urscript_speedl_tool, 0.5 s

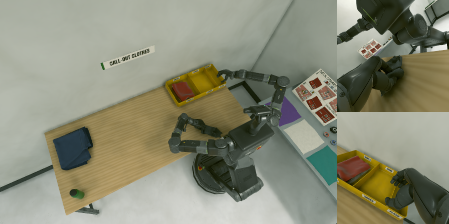R 526 1523 1152, -35 94 -3, -53 -17 83, 44, tips 15 17 124, 21 76 125, 4 76 126, -13 76 121, -27 78 109. L 362 1717 736, 46 88 -9, -87 47 16, 1, tips 15 -44 122, 15 -61 125, 3 -59 125, -13 -54 122, -28 -55 110. Base. Camera 1736, 3 88 47, 100 -4 0

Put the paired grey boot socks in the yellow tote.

speedl(in_tool([0.000, 0.000, 0.000, 0.00, 0.00, 0.00]), a=5) # right
rq_move(139) # right
set_thumb([0.000, 0.000, 0.000]) # right
set_index([0.000, 0.000, 0.000]) # right
set_middle([0.000, 0.000, 0.000]) # right
set_ring([0.000, 0.000, 0.000]) # right
set_little([0.000, 0.000, 0.000]) # right
speedl(in_tool([-0.003, -0.050, -0.080, -0.27, 0.00, -0.02]), a=5) # left
rq_move(255) # left
set_thumb([0.000, 0.000, 0.000]) # left
set_index([-0.001, 0.002, 0.000]) # left
set_middle([0.000, 0.000, 0.000]) # left
set_ring([0.000, 0.000, 0.000]) # left
set_little([0.000, 0.000, 0.000]) # left
set_base([0.000, 0.000, 0.000])
